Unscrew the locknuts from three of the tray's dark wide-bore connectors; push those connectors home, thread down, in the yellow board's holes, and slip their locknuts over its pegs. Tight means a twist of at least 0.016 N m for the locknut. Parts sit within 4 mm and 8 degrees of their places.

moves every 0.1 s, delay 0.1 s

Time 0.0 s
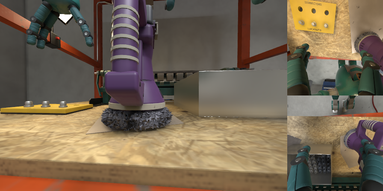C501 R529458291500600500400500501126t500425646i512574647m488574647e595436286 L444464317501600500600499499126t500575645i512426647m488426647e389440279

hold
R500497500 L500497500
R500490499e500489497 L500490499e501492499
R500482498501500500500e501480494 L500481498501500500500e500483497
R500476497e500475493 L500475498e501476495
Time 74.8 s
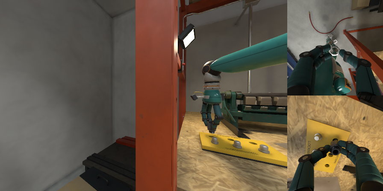C501 R572533354501600501509498600019t500480645i512515646m488519646e591472281 L430488268510599497561496579018t500518645i512481647m488484646e366450226

hold
hold
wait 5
R500501501
R501504501
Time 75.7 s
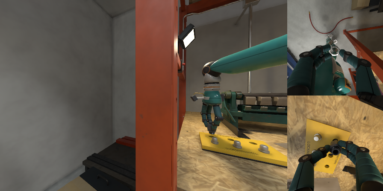C501 R572533354501600502509498600019t500480645i512515646m488519646e591473281 L429488268510599497561496579018t500518645i512481647m488484646e366450226

R500506500
R500505500501500500500
R500505500
R500505500
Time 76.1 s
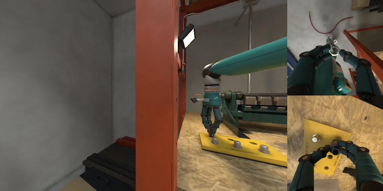C501 R572535355501600502509497600019t500480645i512515646m488519646e591474281 L429488268510599497561496579018t500518645i512481647m488484646e366450226

R500506500
R500506500
R500506500
R500505500
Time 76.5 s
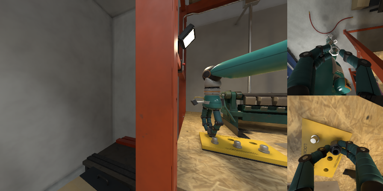C501 R572538355501600502509498600019t500480645i512515646m488519646e591475281 L429488268510599497561496579018t500518645i512481647m488484646e366450226

R500505500
R500505500
R500505500
Lt500494498m500501500
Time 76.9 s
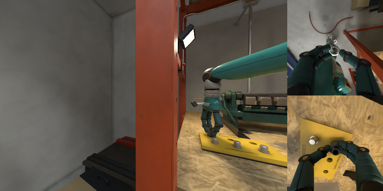C501 R572540355501600503509497600019t500481645i512515646m488519646e591476281 L429488268510599497561496579018t500518645i512481647m488484646e366450226

R500500500
hold
hold
hold
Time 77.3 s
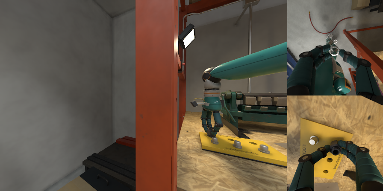C501 R572539355501600502509498600019t500480645i512515646m488519646e591476281 L430488269510599497561496579018t500518645i512481647m488484647e366450226

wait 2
Rt500514495i500490496m500486495
Rt500501500i500499500m500499500
Rt500499500i500501500m500501500
Rt500498500i500503500m500502500
Rt500497500i500504500m500503500
Rt500493500i500510500m500506500
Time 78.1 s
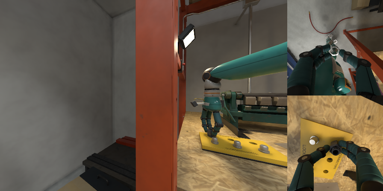C501 R572539355501600502509498600024t500478645i512517646m488522647e591476281 L429488268510599497561496579018t500518645i512481647m488484647e366450226

Rt500493500i500510500m500506500
Rt500496500i500507500m500504500
hold
hold
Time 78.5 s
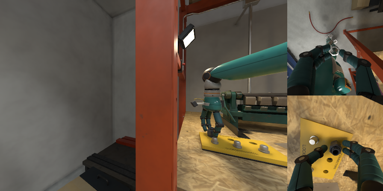C501 R572539355501600502509497600038t500472645i512527646m488527647e591476281 L429488268510599497561496579018t500518645i512481647m488484647e366450226

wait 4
R500497500
R500492500
R500484499500499500500
R501476498500494500500
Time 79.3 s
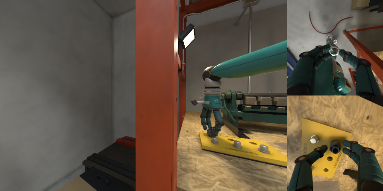C501 R572537355501600502509498600038t500472645i512527646m488527647e591475281 L429488268510599497561496579018t500518645i512481647m488484647e366450226

R504468495499486500500
R507462491499477500500
R509457487499467500500
R510456483499458500500e515477488
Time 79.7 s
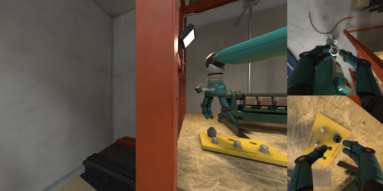C501 R574522352501600502482498598038t500472645i512527646m488527647e594469279 L429488268510599497561496579018t500518645i512481647m488484647e366450226

R512459482499452500500e515478487
R512463483499451499500
R511468485498453499500
R510473487498458500500
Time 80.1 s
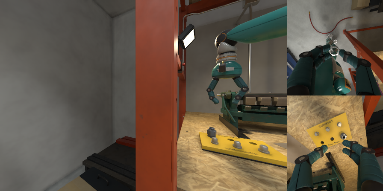C501 R579504344501600501422500563038t500472645i512527646m488527647e601460273 L429488268510599497561496579018t500518645i512481647m488484647e366450226

R507479490499466501500
R505487493499477500500
R503493496499487500500
R501497499500495500500
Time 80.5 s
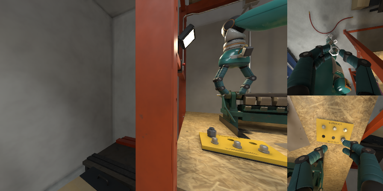C501 R582496340500600500403500522038t500472645i512527646m488527647e604457271 L430488268510599497561496579018t500518645i512481647m488484647e366450226

hold
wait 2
R500500500 B500499500
B499496499
B499493498
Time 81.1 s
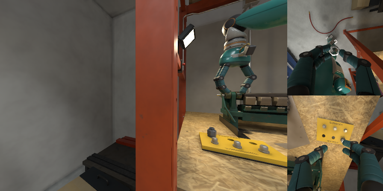C501 R583496340500600500402500520038t500472645i512527646m488527647e604457270 L429488268510599497561496579018t500518645i512481647m488484647e367450226

B499491498
B498488498
B498485497
B498483496
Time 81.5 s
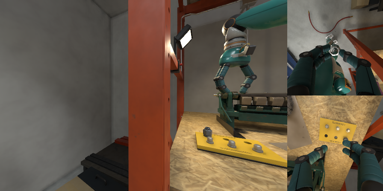C501 R583496340500600500402500520038t500472645i512527646m488527647e604457270 L429488268510599497561496579018t500518645i512481647m488484647e367450226

B497481495
B496478495
B496476495
B496474494
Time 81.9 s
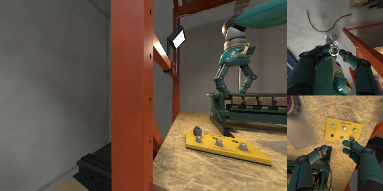C501 R583496340500600500402500520038t500472645i512527646m488527647e604457270 L429488268510599497561496579018t500518645i512481647m488484647e367450226

B496472493
B496470493
B496468493
B495466493
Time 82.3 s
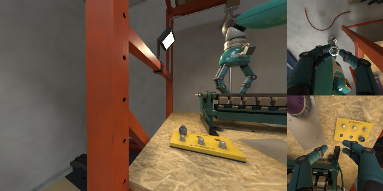C501 R583496340500600500402500520038t500472645i512527646m488527647e604457270 L429488268510599497561496579018t500518645i512481647m488484647e366450226

B495465493
B494464492
B494463491
B494463491
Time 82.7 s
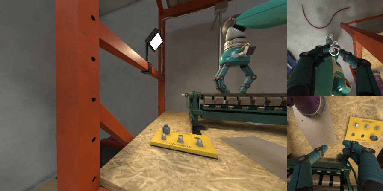C501 R583496340500600500402500520038t500472645i512527646m488527647e604457270 L430488268510599497561496579018t500518645i512481647m488484647e366450226

B494462492
B494462492
B495461491
B495461491
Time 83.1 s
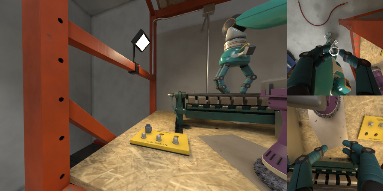C501 R583496340500600500402500520038t500472645i512527646m488527647e604457270 L430488268510599497561496579018t500518645i512481647m488484647e366450226

B494461491
B494462491
B494462492
B494463492
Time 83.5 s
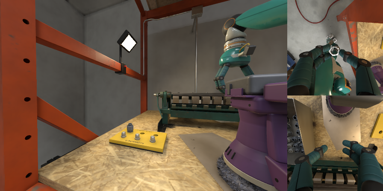C501 R583496340500600500402500520038t500472645i512527646m488527647e604457270 L430488268510599497561496579018t500518645i512481647m488484647e366450226

B494464492
B495464492
B495465492
B495468492
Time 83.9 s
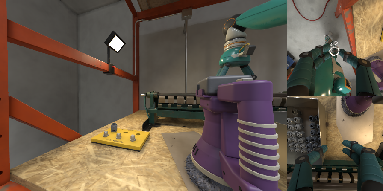C501 R583496340500600500402500520038t500472645i512527646m488527647e604457270 L429488268510599497561496579018t500518645i512481647m488484647e367450226

B495470493
B496471494
B496473494
B496475494
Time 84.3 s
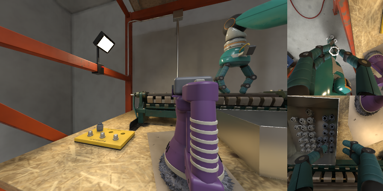C501 R583496340500600500402500520038t500472645i512527646m488527647e606457270 L429488268510599497561496579018t500518645i512481647m488484647e368450226

B497477495
B497479496
B497481496
B498484496
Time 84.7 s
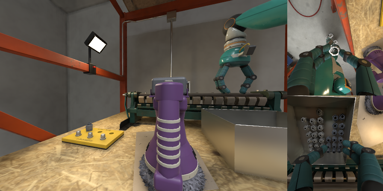C501 R583496340500600500402500520038t500472645i512527646m488527647e604457270 L430488268510599497561496579018t500518645i512481647m488484647e366450226

B498487497
B498490498
B499492498
B500495498
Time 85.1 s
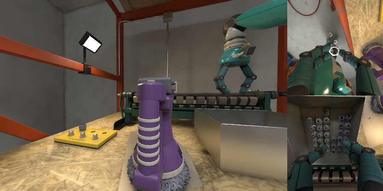C501 R583496340500600500402500520038t500472645i512527646m488527647e604457270 L430488268510599497561496579018t500518645i512481647m488484647e366450226

hold
hold
hold
hold
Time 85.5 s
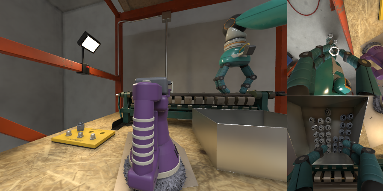C501 R583496340500600500402500520038t500472645i512527646m488527647e604457270 L430488268510599497561496579018t500518645i512481647m488484647e366450226

hold
hold
hold
R499501500 L499504506500501500500
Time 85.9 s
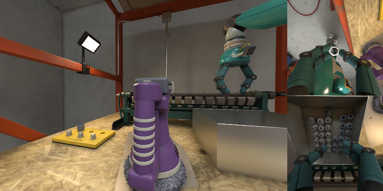C501 R583496340500600500402500520038t500472645i512527646m488527647e604457270 L430488268510599497561496579018t500518645i512481647m488484647e366450226

R498502500 L499508514501502500500
R497504501 L498514526501503501500
R496505502 L497519536501505502500
R495507503 L496524544502507502500
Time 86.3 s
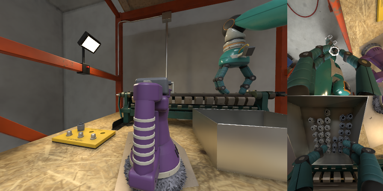C501 R582497340500600500402500520038t500472645i512527646m488527647e604457271 L429492275510599498563496578018t500518645i512481647m488484647e367451230

R495507503 L496527550503507502500i500507498m500503499
R494507502 L495529553503507502500t500493497i500508497m500504498
R494508502500499500500 L495528553503508502500e513512532
R494508502 L495528553503508502500t500492497i500509497m500504499e515511531
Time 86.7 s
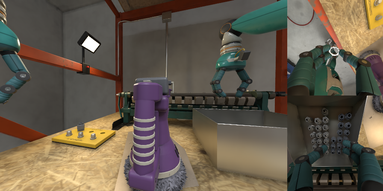C501 R580500341500600500402500520038t500472645i512527646m488527647e603459272 L427503296507600499571495570018t500518645i512481647m488484646e371457244

R494508502 L494526554503508503500
R494508502 L492523555503509503500
R494508502 L490521556504510503500
R494508502 L489517556504511503500
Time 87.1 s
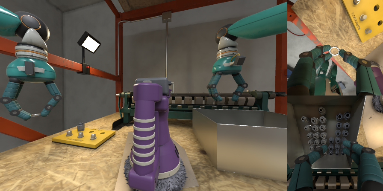C501 R577504342500600500402500519038t500472645i512527646m488527647e602460273 L425515320504600501580496560018t500518644i512481647m488485646e379463259

R493508502 L488516556504512504500
R493508503 L488516554504512504500
R494508503500499500500 L488516551503511504500
R495507502 L490516540503509503500
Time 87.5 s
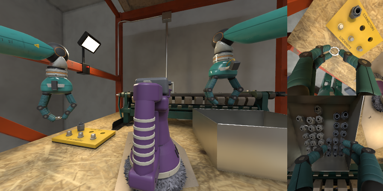C501 R574507343500600500402500519038t500472645i512527646m488527647e601462274 L420523345500600505589497546018t500518644i512481647m488485646e391469272

R495506501 L493517529503507502500
R496505501 L495516516
R497503501 L498514506501501501500
R499501500 L499509502t500494498i500508498m500503499
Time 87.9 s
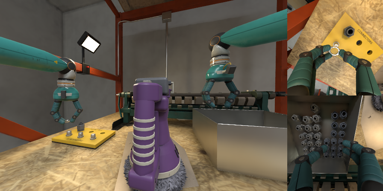C501 R572510344500600500402500518038t500472645i512527646m488527647e599464275 L416530358498600508593499536018t500518644i512481647m488485646e403474280

L500504501t500495499i500507498m500501500
L500501500
R500501500
Lm500502499
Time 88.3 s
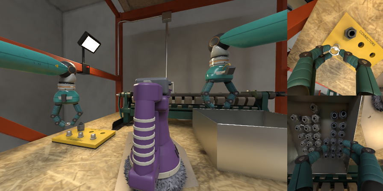C501 R571510344500600500402500518038t500472645i512527646m488527647e599464275 L416533359498600508593499536018t500518645i512481647m488485647e403475280

R500500500
hold
hold
hold
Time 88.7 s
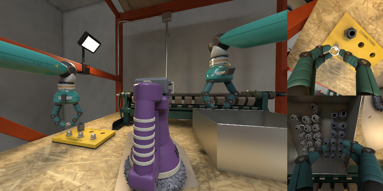C501 R571510344500600500402500518038t500472645i512527646m488527647e599464275 L416533358498600509593499536018t500518645i512481647m488485646e403475280

L502502500
L504504499
L505506499
L504507499
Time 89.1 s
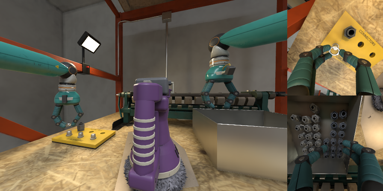C501 R571510344500600500402500518038t500472645i512527646m488527647e599464275 L417534358498600509593499536018t500518645i512481647m488485646e403476280

L503508499
L501508500
L501506500
L500504500
